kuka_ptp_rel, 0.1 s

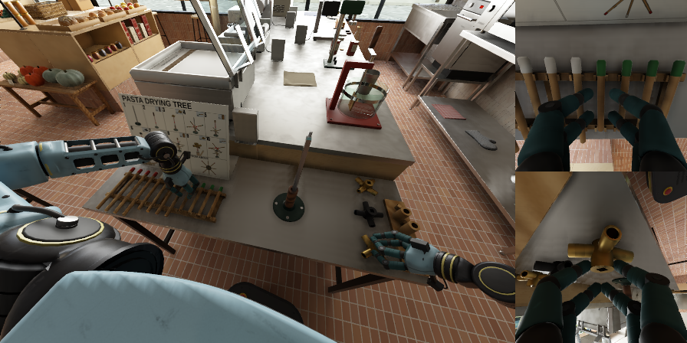R joints 97 89 -132 119 114 -25 -148, 405 -251 831, 35 60 -72, -86 51 0, 27, tips 18 -20 131, 19 23 131, -19 6 131, -19 -6 131. L joints 40 94 -64 120 -100 68 -53, 345 402 831, 0 0 -100, 14 -99 0, 20, tips 19 18 131, 19 -18 131, -19 -18 131, -19 18 131. Torso joints 678. Base. Camera 123 29 1372, 58 24 -78, 37 -93 0

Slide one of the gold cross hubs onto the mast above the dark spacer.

R: PTP_REL {A1 0.44, A2 0.71, A3 0.52, A4 0.78, A5 -1.26, A6 -0.88, A7 1.47}
R: GRIP(13.0)
R: SET_thumb({thumb_x 0.0, thumb_y 4.9, thumb_z -1.8})
R: SET_index({index_x 0.0, index_y -8.7, index_z -3.2})
R: SET_middle({middle_x 0.0, middle_y -8.4, middle_z -3.8})
R: SET_ring({ring_x 0.0, ring_y 9.4, ring_z -3.8})
L: GRIP(20.5)
